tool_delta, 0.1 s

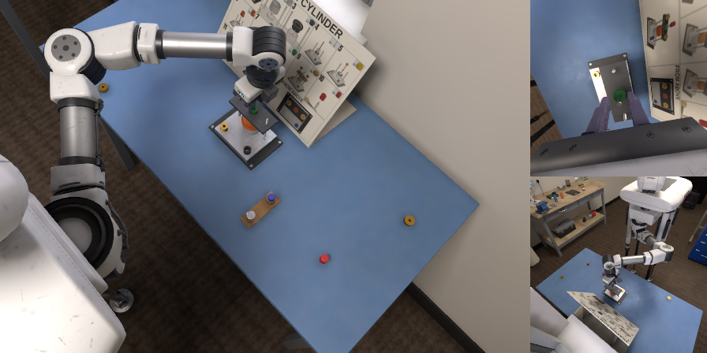R 42 872 559, -8 99 9, 73 -1 69, 32. Base. Camera 1021, 7 92 39, 100 -8 0

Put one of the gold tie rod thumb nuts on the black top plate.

R525488469500500500500 B500500500
